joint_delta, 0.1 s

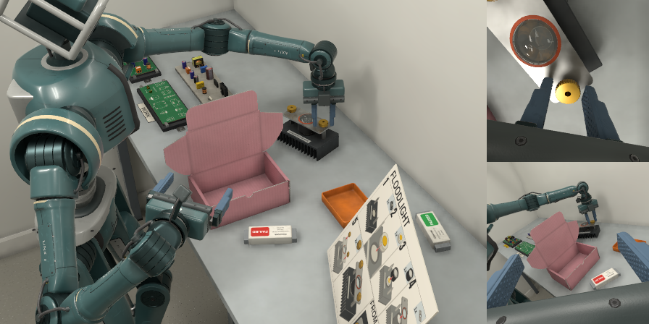R joints 6 46 34 114 -50 90 -36, 349 -296 393, 23 97 -12, 96 -25 -12, 110. L joints 72 37 -73 54 -104 86 108, 591 334 106, 0 -2 -100, 100 5 0, 35. Torso joints 490. Base. Camera 576 -1331 1267, -10 78 -61, 99 8 -7

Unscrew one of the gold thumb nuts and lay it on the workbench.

L505505487506509492224500 B500500500
